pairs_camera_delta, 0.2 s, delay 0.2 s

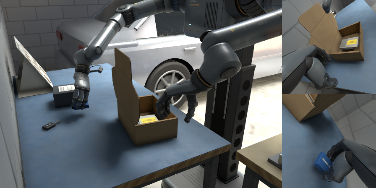R -270 44 1090, -29 93 21, 31 30 -90, 39, tips 16 15 124, 26 70 125, 6 71 125, -14 62 121. L 110 64 755, -7 90 42, 86 27 -44, 51, tips 17 -13 123, 27 -81 125, 6 -81 124, -16 -81 121. Base. Camera 1306, -1 -93 -38

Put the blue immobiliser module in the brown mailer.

R: position x=+1 y=-11 z=-4 rotation rx=+0.0 ry=+0.0 rz=-0.1 grip=-15 thumb thumb_x=+2 thumb_y=+15 thumb_z=-2 index index_x=-1 index_y=-10 index_z=-2 middle middle_x=+0 middle_y=-4 middle_z=-1 ring ring_x=+0 ring_y=+0 ring_z=+0 | L: position x=+0 y=+0 z=+0 grip=+1 thumb thumb_x=+0 thumb_y=+0 thumb_z=+0 index index_x=+0 index_y=+0 index_z=+0 middle middle_x=+0 middle_y=+0 middle_z=+0 ring ring_x=+0 ring_y=+0 ring_z=+0 | base forward=+0 left=+0 turn_left=+0.0
